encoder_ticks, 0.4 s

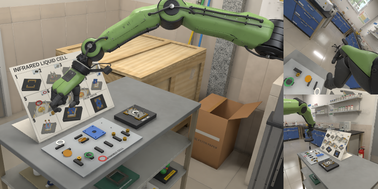R joints -56 112 52 26 112, 481 -693 187, 2 -16 -99, 99 -11 4, 20, tips 16 22 107, 17 71 108, 6 43 74, -10 40 66. Torso joints 765. Base. Camera 1070 -47 658, -78 -47 -42, -54 84 7
1414,3326,2644,2340,3327,20,16,22,107,17,71,108,6,43,74,-10,40,66,765,0,0,2048

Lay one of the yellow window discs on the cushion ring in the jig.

1416,3327,2636,2353,3328,20,16,22,107,17,71,107,6,43,74,-10,40,66,717,0,0,2048
